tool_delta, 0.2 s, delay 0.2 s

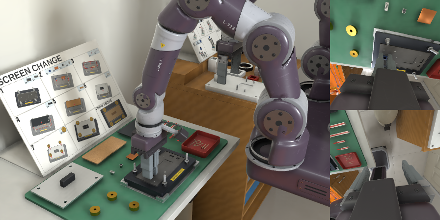R 216 506 1210, 0 100 0, 54 0 84, 94. L -36 627 840, 0 100 -1, 53 1 85, 12. Base. Camera 682, 0 47 88, 100 -1 0

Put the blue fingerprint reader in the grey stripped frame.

R500500500 L499507505499500500499 B500500500
